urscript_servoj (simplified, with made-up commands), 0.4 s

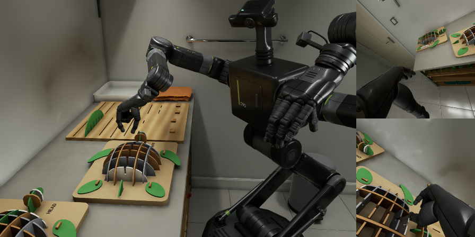R joints 121 19 -106 96 70 -92 109, 574 -86 929, 7 -3 -100, 82 -56 8, 11, tips 15 29 125, 15 65 126, 6 44 73, -10 41 65, -22 40 58. L joints 25 95 30 103 97 -98 16, 378 471 1109, 0 0 -100, -100 0 0, 96, tips 15 12 123, 21 -106 124, 4 -106 125, -13 -107 122, -28 -104 102. Torso joints 181. Base. Camera 818 863 1362, -39 -84 -38, -90 43 -1
right: servoj([2.1092, 0.3381, -1.8511, 1.6716, 1.2138, -1.6080, 1.9106])
right: rq_move(227)
right: set_thumb([0.015, 0.029, 0.125])
right: set_index([0.015, 0.065, 0.126])
right: set_middle([0.006, 0.044, 0.073])
right: set_ring([-0.010, 0.041, 0.065])
right: set_little([-0.022, 0.040, 0.058])
left: servoj([0.4362, 1.6641, 0.5323, 1.8022, 1.6927, -1.7022, 0.2800])
left: rq_move(0)
left: set_thumb([0.015, 0.012, 0.123])
left: set_index([0.021, -0.106, 0.124])
left: set_middle([0.004, -0.106, 0.125])
left: set_ring([-0.013, -0.107, 0.122])
left: set_little([-0.028, -0.104, 0.102])
set_torso([0.181])
set_base([0.000, 0.000, 0.0000])

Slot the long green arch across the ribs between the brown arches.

right: servoj([2.1265, 0.5875, -1.9080, 1.7385, 1.1443, -1.5154, 1.7663])
right: set_index([0.015, 0.066, 0.126])
right: set_middle([0.006, 0.044, 0.074])
right: set_ring([-0.010, 0.041, 0.066])
right: set_little([-0.021, 0.039, 0.059])
left: servoj([0.4363, 1.6596, 0.5310, 1.8023, 1.6887, -1.7033, 0.2782])
set_torso([0.182])
set_base([0.000, 0.000, 0.0002])
